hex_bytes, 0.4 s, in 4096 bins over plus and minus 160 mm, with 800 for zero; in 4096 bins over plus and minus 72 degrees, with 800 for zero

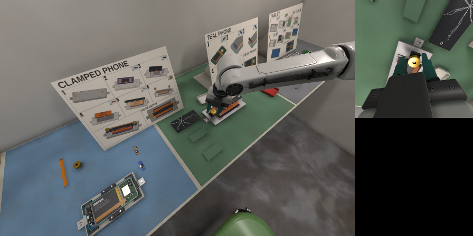R 170 464 362, 0 100 0, -93 0 37, 37. Base. Head -35 55. Camera 519, 0 82 57, 100 0 0

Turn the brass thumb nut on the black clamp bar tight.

7FE7FA7FA80180174DFF2800800800800800
